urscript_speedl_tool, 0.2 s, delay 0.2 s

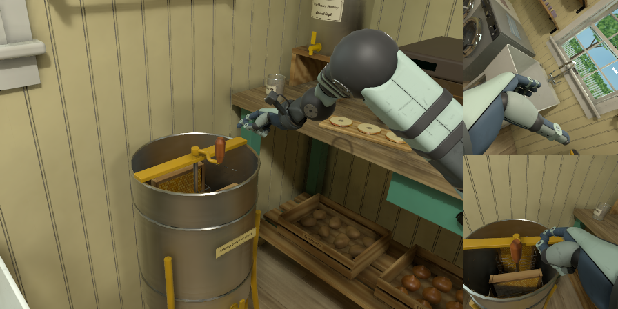R 46 403 862, -65 75 -5, -13 -4 99, 0, tips 27 66 79, 24 92 102, 5 34 53, -8 31 50. L -46 261 183, -33 -15 93, 92 -28 28, 81, tips 13 10 103, 18 -89 104, 3 -89 105, -11 -90 102. Camera 1377, 1 46 89, 100 -3 0

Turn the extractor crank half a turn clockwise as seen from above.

speedl(in_tool([-0.018, 0.000, 0.092, 0.00, 0.00, 0.00]), a=5) # right
rq_move(255) # right
set_thumb([0.000, 0.000, 0.000]) # right
set_index([0.000, 0.000, 0.000]) # right
set_middle([0.000, 0.000, 0.000]) # right
set_ring([0.000, 0.000, 0.000]) # right
speedl(in_tool([0.000, 0.000, 0.000, 0.00, 0.00, 0.00]), a=5) # left
rq_move(0) # left
set_thumb([0.000, 0.000, 0.000]) # left
set_index([0.000, 0.000, 0.000]) # left
set_middle([0.000, 0.000, 0.000]) # left
set_ring([0.000, 0.000, 0.000]) # left
